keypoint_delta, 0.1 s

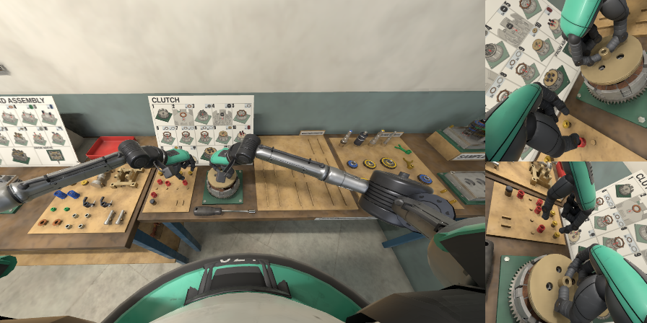R -77 512 349, 1 100 3, -83 -1 56, 5, tips 19 32 107, 18 59 108, 6 45 63, -10 43 56, -22 42 51. L -214 516 356, 0 100 -1, -56 -1 -83, 20, tips 15 -22 125, 15 -71 126, 6 -44 75, -10 -40 66, -21 -39 60. Base. Head -3 51. Camera 594, 0 78 62, 100 0 0

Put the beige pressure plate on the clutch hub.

R501503499493501505502500500t500509495i502488493m500500500r500500500l500500500 L500500500498500496503500503t500500500i500500500m500500500r500500500l500500499 B500500500 E500499
